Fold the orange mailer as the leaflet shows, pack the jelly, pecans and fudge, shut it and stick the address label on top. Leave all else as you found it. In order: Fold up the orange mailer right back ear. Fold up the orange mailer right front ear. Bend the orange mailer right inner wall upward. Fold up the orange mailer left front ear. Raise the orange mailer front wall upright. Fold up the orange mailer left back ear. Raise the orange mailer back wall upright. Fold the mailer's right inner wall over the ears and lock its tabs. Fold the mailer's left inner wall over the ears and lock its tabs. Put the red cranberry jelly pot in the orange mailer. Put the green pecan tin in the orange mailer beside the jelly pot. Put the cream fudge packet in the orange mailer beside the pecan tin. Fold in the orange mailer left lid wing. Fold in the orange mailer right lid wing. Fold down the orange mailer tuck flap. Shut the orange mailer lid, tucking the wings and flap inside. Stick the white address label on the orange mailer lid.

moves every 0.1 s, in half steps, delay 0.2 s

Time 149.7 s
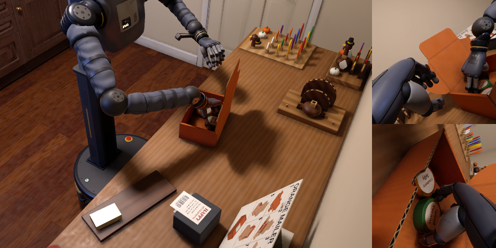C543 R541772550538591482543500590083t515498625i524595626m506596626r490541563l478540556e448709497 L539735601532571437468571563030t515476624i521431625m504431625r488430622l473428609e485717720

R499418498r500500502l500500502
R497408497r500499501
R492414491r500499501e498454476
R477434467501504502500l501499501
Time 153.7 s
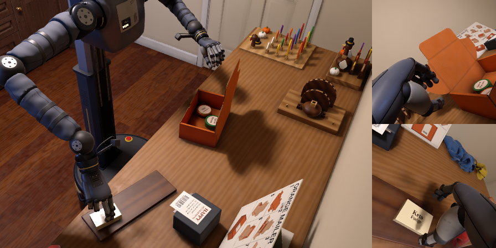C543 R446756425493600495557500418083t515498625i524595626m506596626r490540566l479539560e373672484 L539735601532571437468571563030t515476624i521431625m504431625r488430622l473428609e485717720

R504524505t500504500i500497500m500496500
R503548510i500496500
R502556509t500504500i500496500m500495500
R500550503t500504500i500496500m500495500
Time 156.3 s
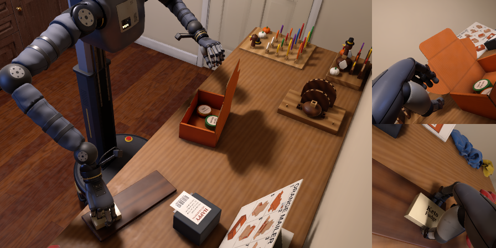C543 R447770426493600495557500418049t515514624i523578626m506578625r490540561l479540555e377679483 L539735601532571437468571563030t515476624i521431625m504431625r488430622l473428609e486717720

R500488500i500494499r500501497l500501498
R500476500
R501460502
R503446503500494500500r500501498l500501498
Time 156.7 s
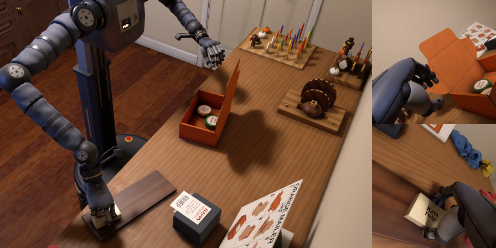C543 R447768426493600495557500417049t515514624i524578625m506578625r490541558l478541553e377678483 L539735601532571437468571563030t515476624i521431625m504431625r488430622l473428609e486717720

R507434512500482500500
R519434526500468500500
R533452543500462500500r499502499
R542474556501462502500
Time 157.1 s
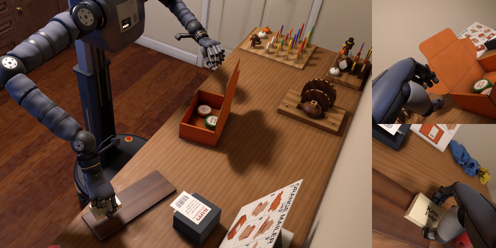C543 R449754429493600493567500426049t515514624i524578625m507578625r490542556l478542551e372671485 L539735601532571437468571563030t515476624i521431625m504431625r488430622l473428609e486717720

R549486561503462500500
R550492563502462499500
R551494564500462500500
R548492564500462500500
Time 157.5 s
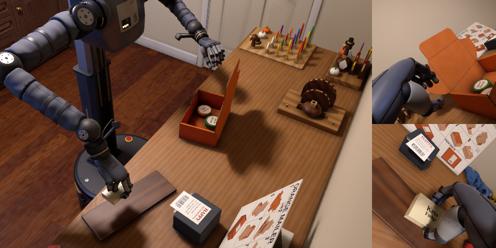C543 R458750440495600493584500446049t515514624i524578625m507578625r490543555l478542551e372670485 L539735601532571437468571563030t515476624i521431625m504431625r488430622l473428609e486717720

R548490564502462499500
R550492563502462499500
R550494563500462500500
R550492563500462500500e525518489
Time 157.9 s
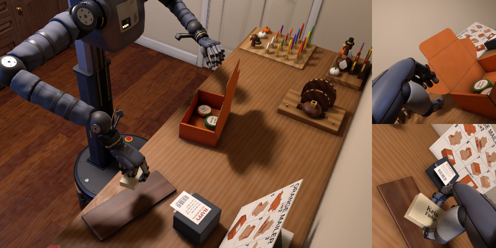C543 R469748454497600491596500472049t515514624i524578625m507578625r490543555l478542551e374672484 L539735601532571437468571563030t515476624i521431625m504431625r488430622l473428609e486717720

R550490563500462500500e528516490
R550490563500462500500t502514498
R547494565501462502500
R548492564502462499500
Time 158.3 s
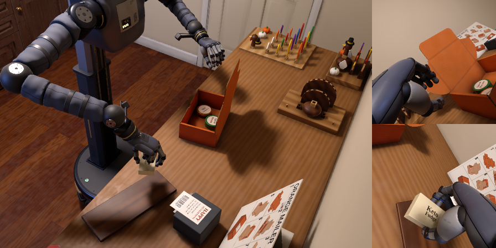C543 R482747470500600491600500505049t515514624i524578625m507578625r490543555l478542551e382678481 L539735601532571437468571563030t515476624i521431625m504431625r488430622l473428609e485717720

R549492561502464499500
R549492561500464500500
R550492563500462500500t500513499
R550492563500462500500
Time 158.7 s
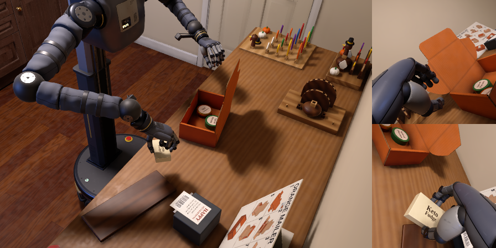C543 R491745482502600492595500530049t516514624i524578625m507578625r490543555l478542551e388683480 L539735601532571437468571563030t515476624i521431625m504431625r488430622l473428609e485717720

R549490561500462500500
R548490564500462500500e567520499
R550492563502462499500e571516501
R550492563502464499500
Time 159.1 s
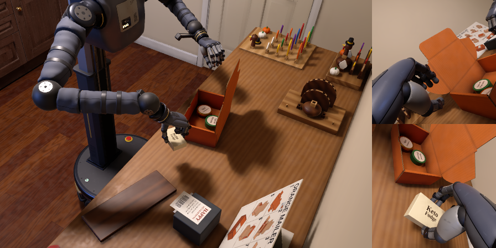C543 R502744496505600492582500557049t516514624i524578625m507578625r490543555l478542551e401690479 L539735601532571437468571563030t515476624i521431625m504431625r488430622l473428609e485717720

R547492562500464500500
R544494565500462500500
R539496569500462500500
R535498573500464500500
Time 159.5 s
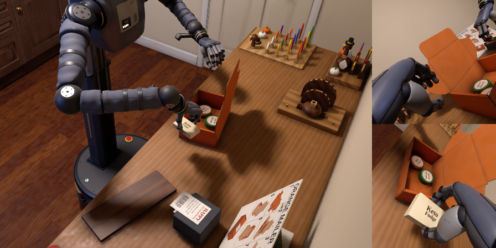C543 R513742511507600494562500578049t516514624i524578625m507578625r490543555l478542551e417694480 L539735601532571437468571563030t515476624i521431625m504431625r488430622l473428609e485717720

R532498572500468500500
R529502572500472500500
R527518569500484500500
R523534559e536514522
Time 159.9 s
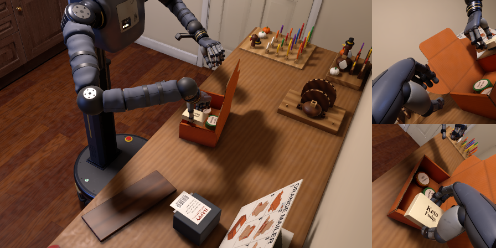C543 R521742527508600496539500592049t516514624i524578625m507578625r490543555l478542551e433697484 L539735601532571437468571563030t515476624i521431625m504431625r488430622l473428609e485717720

R512548537
R503558513
R500568503
R500572500t499513498
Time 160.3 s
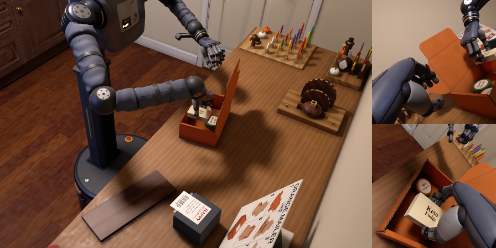C543 R525750537508600497535500594049t516514624i524578625m507578625r490543555l478542551e442701489 L539735601532571437468571563030t515476624i521431625m504431625r488430622l473428609e485717720

R500568500
R498558501
R497542500
R499528498
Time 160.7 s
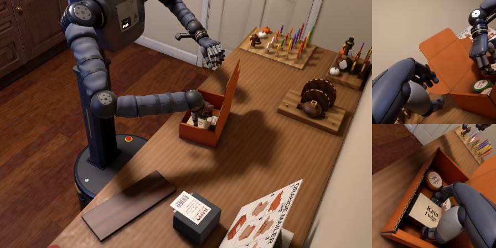C543 R525766537508600497535500594049t515514624i524578625m507578625r490543555l478542551e441708493 L539735601532571437468571563030t515476624i521431625m504431625r488430622l473428609e485717720

R500516500
R500508500
R500504500
hold
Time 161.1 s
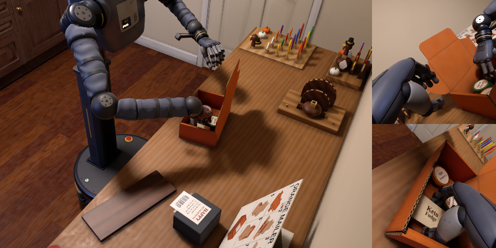C543 R525772537508600497535500594049t515514624i524578625m507578625r490543555l478542551e441711495 L539735601532571437468571563030t515476624i521431625m504431625r488430622l473428609e485717720

hold
Rt501510499i500496499m500494498 L518508503501502502500t500504500i500495500m500494500r500495500l500495500
R500498500t500503500i500499500m500498500 L540518508501504502500t500513500i500486500m500486500r500488500l500488500
R500486500t500499500i500501500m500501500 L561526511503506503500t500521500i500479500m500482501r500479500l500483499
R500470500t500498500i500502500m500502500e503482487 L576532512504508502500m500483500r500485500l500486499
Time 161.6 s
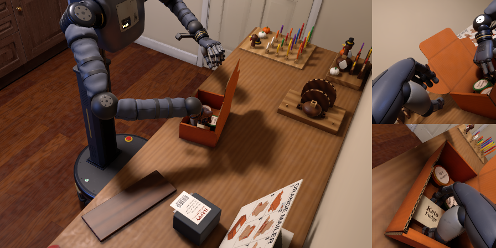C543 R525772537508600497535500594049t515513624i524578625m507578625r490543555l478542551e441711495 L540736601531571437468570564032t515477624i521430625m504430625r488429622l473427610e487716720

R502450499t500497500i500503500m500503500 L583530509504508502500t500510500m500490500r500490500
R500438500t500496500i500504500m500504500 L585524499504506502500
R500434500t500495500i500507500m500508500r500498504l500498504 L579514486506506500500l500498499
R500434500m500506500l500499503 L569506473506506500500e569476458
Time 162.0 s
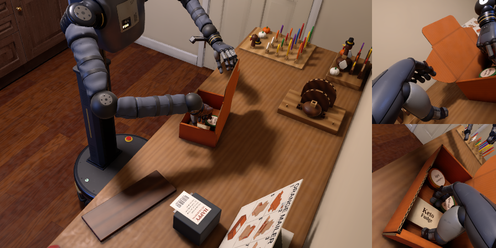C543 R525766537508600497535500594054t515511624i524580625m507580625r490543555l478542551e441708493 L556743603527573437471568567072t515497624i521410625m504410625r488410622l472409608e503706720

R500452500r500498507l501498506 L548500476504504502500e544490466
R500480500r500500504l501500503 L518498487
Rr500500502l500500503 Ll500501501
Rr500500502l500500502 L497500500
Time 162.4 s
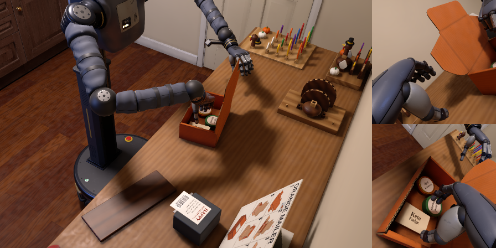C543 R525752537508600497535500594065t515506624i524587625m507587625r490541560l478540554e441702490 L571745599523576439473565571074t515498624i521409625m504409625r488409622l472407608e518700712

Rt500501500i500498500m500499500r500499504l501499503 L499500498l500500501
R499498498t500510500i500490500m500491500 L505500488500502500500l500499500
R497494500t500512500i500487500m500488500 L512498471503506500500
R497488503501510502500t500512500i500488500m500488500 L512498471
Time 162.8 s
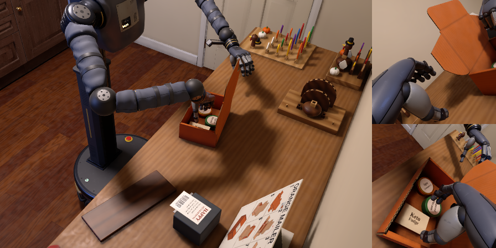C543 R525752538508600497535500594066t515506624i524587625m507587625r490541564l478539558e442702490 L571745599523576439473565571074t515498624i521409625m504409625r488409622l472408608e518700711

R497484503504526505500t500510500i500488500m500487500 L507498486
R495482507505534506500t500509500i500493500m500489500
R492484512505536506500t500509500i500495500m500494500
R492490515505536506500t500502499m500497499
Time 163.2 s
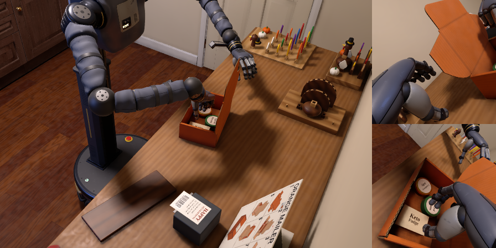C543 R525750538506600497544500590038t515519624i524572625m507573626r490540566l479539560e440702489 L573745594521577439475564572074t515498624i521409625m504409625r488409622l472407608e523699707

R493496516505536506500t501514496i499490498m499491497r500500498l500500498
R493500516506536508500t500502500i499499500m500498500r501500500l500500499
R492500515506536508500t501512497i499495498m500495498r500500498l500500498
R490500516505536506500t500496502i500504501m500504501r500500501l500500501
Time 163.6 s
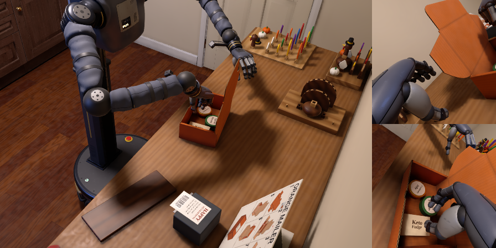C543 R523747541501600500567499574022t515528623i524565625m506564625r490540566l479539559e437701487 L573745594522576439475564572074t515498624i521409625m504409625r488409622l472407608e523699708

R491504518505536506500m500504501
R493506516505536506500e496506501
R493506516505536506500
R493504516505536506500
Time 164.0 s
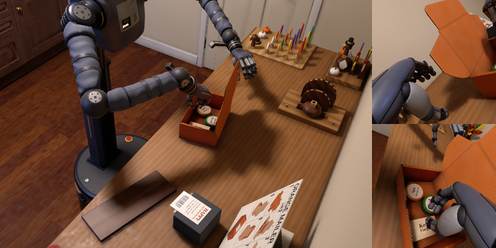C543 R521748545496600505585500553018t515531624i523565625m506564625r490540566l478539559e435703487 L573745594522576439475564572074t515498624i521409625m504409625r488409622l472407608e523699708

R493504516505536506500t500499500
R493506516505536506500
R493506516506536508500
R492506515506538508500
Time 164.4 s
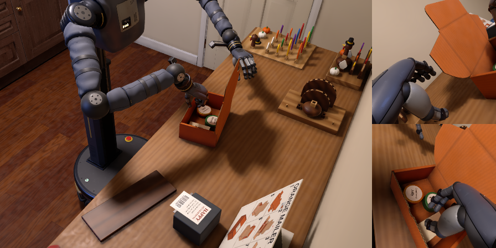C543 R519749549494599511597504524022t515529624i523566625m506566625r490540566l478539559e434707489 L573745594522576439475564572074t515498624i521409625m504409625r488409622l472407608e523699708

R492506515505536506500
R491506518505536506500
R491506518505536506500
R493504514505536506500
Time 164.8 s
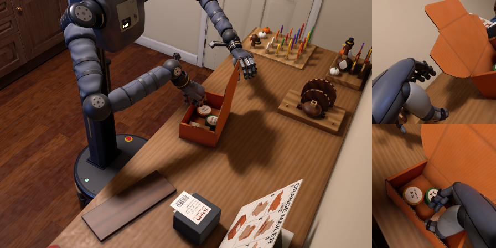C543 R517750552493598517600508500022t515528624i523566625m506566625r490540566l478539559e435710492 L573745594522576439475564572074t515498624i521409625m504409625r488409622l472407608e523699708

R495504509505536506500
R495520507504526505500
R497542503e496512508
R498548501
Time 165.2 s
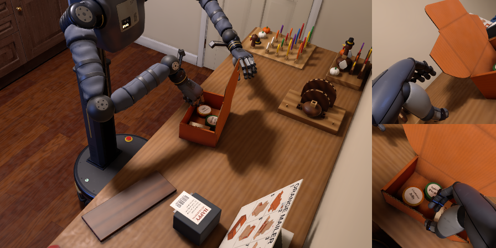C543 R516751555494597523595513473022t515528624i523566625m506566625r490540566l478539559e437715496 L573745594522576439475564572074t515498624i521409625m504409625r488409622l472407608e523699708

R502542499500500500500
R500528500
hold
hold
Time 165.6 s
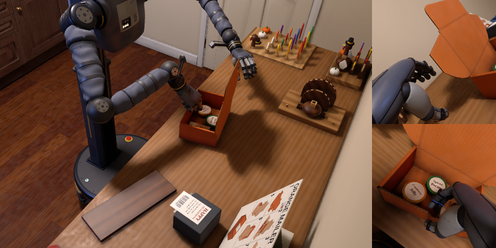C543 R516761556494597524594514468022t515528624i523566625m506566625r490540566l478539559e435718498 L573745594522576439475564572074t515498624i521409625m504409625r488409622l472407608e523699708

R500500500t500501500m500499500
Rt500505500i500496500m500495500
hold
Rt500504500i500495500m500495500
Rt500504500i500495500m500495500
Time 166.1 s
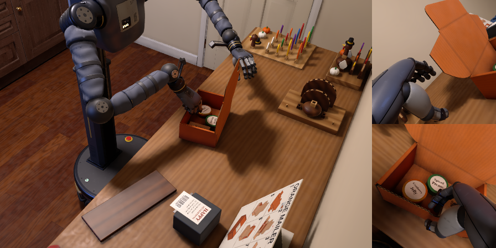C543 R516762556494597524594514468017t515531624i523564625m506563625r490540566l478539559e435719498 L573745594522576439475564572074t515498624i521409625m504409625r488409622l472407608e523699708

Rt500504500i500495500m500495500
Rt500504500i500495500m500495500
Rt500504500i500495500m500495500
Rt500499500i500495500m500495500
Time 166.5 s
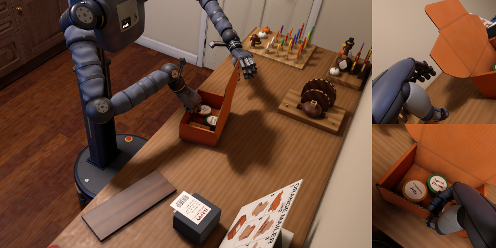C543 R516762556494597524594514468008t515535624i523559625m506557625r490540566l478539559e435719498 L573745594522576439475564572074t515498624i521409625m504409625r488409622l472407608e523699708

Rt500499500i500495500m500496500
Rt501510497i499496499m500496498r500500499
Rt502525490i498491495m499490493r500500497l501501498
Rt504537481i496485491m498485489
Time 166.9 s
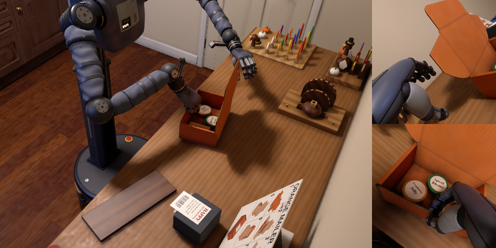C543 R516762556494597524594514468002t515535625i524553626m506553626r490540566l478539559e435719498 L573745594522576439475564572074t515498624i521409625m504409625r488409622l472407608e523699708

Rt505536480i496485491m498484489r500500497l501500497
Rt505536481i495484492m498483490r500500497l500500498
R500502500i493486493l500500498
R500508500r500500497l500500498 L496500498
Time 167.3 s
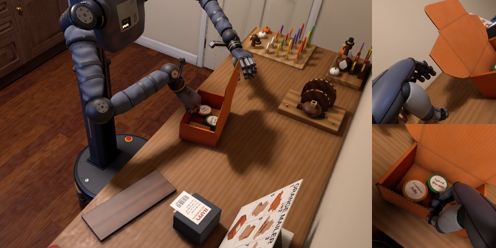C543 R516762556494597524594514468000t516539624i527550624m506551624r490540563l479540557e435719498 L573745594522576439475564572074t515498624i521409625m504409625r488409622l472407608e523699708

R500512500t505536480l501501498 L489500496
R498514501r500501497l501501498 L485500494
R498516501 L483500496
R498516501500500503500i492486493m499485491r500501498l500500498 L479502497
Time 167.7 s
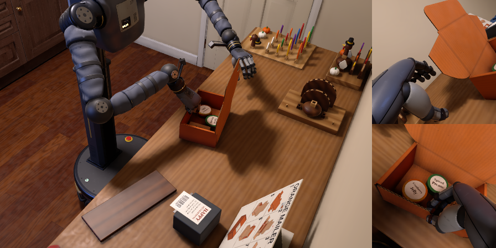C543 R516762556495597524594513468000t516539624i527550624m506551624r490540560l479540555e435719498 L572745594522576439475564572074t515498624i521409625m504409625r488409622l472407608e522699708

L470502499
L462502501500496500500
Ri493485492r499501499l500501499 L455500499500490500500i500499500
L450500493500484500500
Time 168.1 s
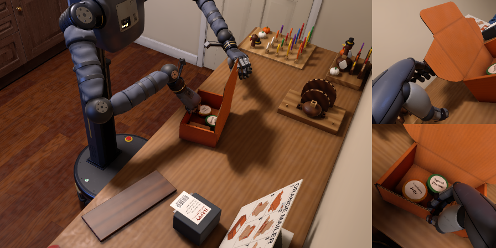C543 R516763556494597524594513468000t515539624i527550624m506551624r490541558l479541552e435719498 L566745593522576439475564572074t515498624i521409625m504409625r488409622l472407608e520701709

R497516500 L447500487500480500500
Rt507536480i498484492r500501499 L449500483500478500500
L452500477502476499500
L454498473502474499500i501498500
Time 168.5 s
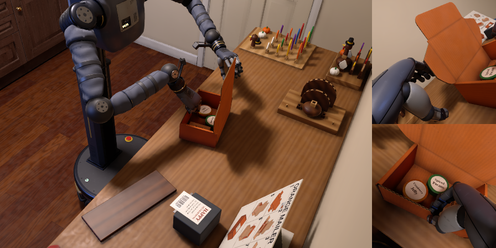C543 R516763556494597524594513468000t514539624i520551624m506551624r490542557l478542551e435719498 L556745593528576442466565568073t515498624i520410626m504409625r488409622l472407608e508713712

L461498470500480500500
L470498465
L480500457
L489500452500504500500i502498499
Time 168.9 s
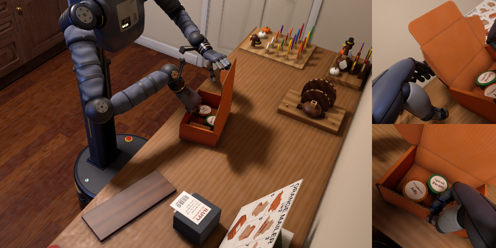C543 R516763556494597524594513468000t515540624i522551624m506551624r490542556l478542551e435719498 L546745588538576448455564562074t515498624i520409626m504409625r488409622l472407608e494729705

L500500450500512500500
L513500453500520500500
L522502461502518499500
L525502468
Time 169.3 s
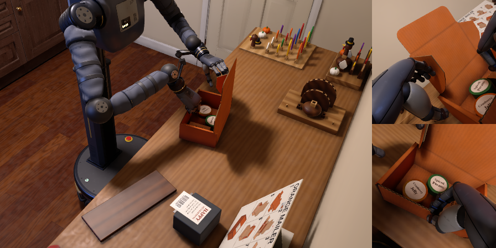C543 R516763556495597524594513468000t515540624i522551624m506551624r490542556l478542551e435719498 L543744579536576446457565563073t515498624i521409625m504409625r488409622l472407608e496734697

L511500483501504502500
L488500505
R497512500 L463496531500500500500
R497508500 L439490551i500499501
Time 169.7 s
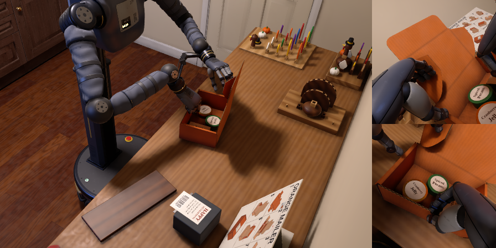C543 R516763556494597524594513468000t515540624i522551624m506551624r490542556l478542551e435719498 L547745572532577444462564567074t515498624i522408625m504410625r488409622l472407608e505731693

R497506500t505536480 L446490545
L475496521i499499501
Li499501500
Li499502500
